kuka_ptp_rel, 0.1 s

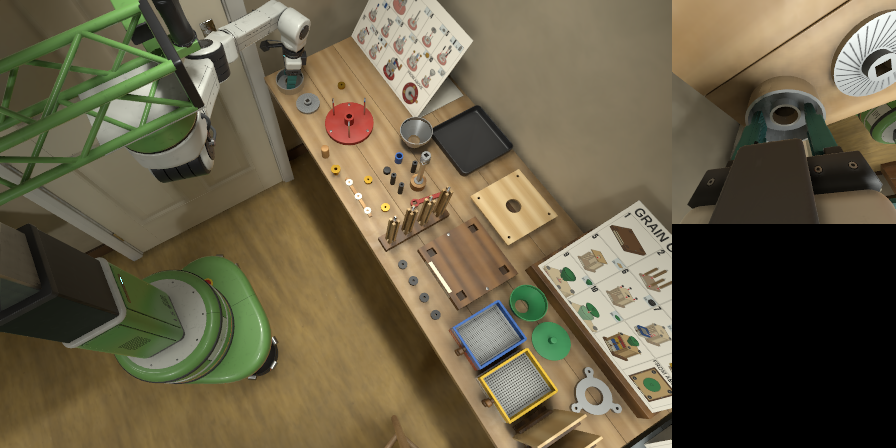R joints -71 67 92 43 -66 -81 44, 720 434 24, -19 8 -98, -35 -94 0, 52. Torso joints 511. Base. Camera 398 -536 1203, 15 34 -93, 86 -50 -4

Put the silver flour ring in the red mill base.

PTP_REL {A1 0.05, A2 -0.01, A3 -0.02, A4 -0.04, A5 0.00, A6 0.01, A7 0.00}
